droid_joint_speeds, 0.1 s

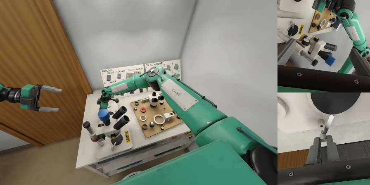R joints 88 -1 -124 61 -48 37 130, 667 137 73, 1 50 -87, -100 1 0, 12. L joints 75 66 -73 93 -39 72 -150, 584 291 327, -3 -87 -50, 25 -49 83, 110. Torso joints 717. Base. Camera 136 -22 694, 70 -22 -68, -30 -95 0

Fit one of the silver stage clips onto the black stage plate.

[-0.02, 0.02, 0.01, 0.01, 0.00, -0.04, -0.02, 1.00, 0.00, 0.00, 0.00, 0.01, 0.00, 0.00, 0.00, 0.00, 0.000, 0.000, 0.000, 0.00]
